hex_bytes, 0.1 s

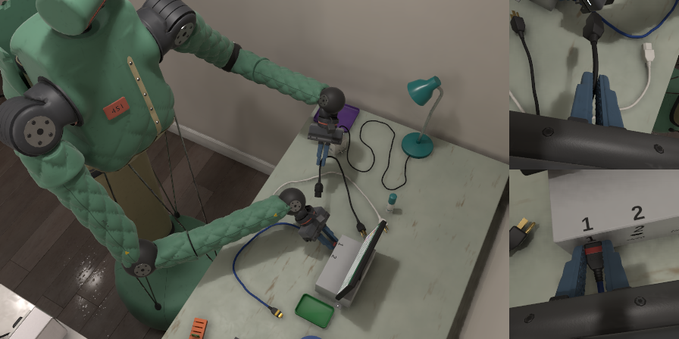R 166 1620 825, 62 70 -36, -50 0 -87, 19. L 140 1488 1060, -17 77 -62, -97 0 26, 6. Camera 1663, -5 82 57, 100 6 0

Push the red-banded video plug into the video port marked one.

80280A8017FB7F7801A6A800800800800800800FFC
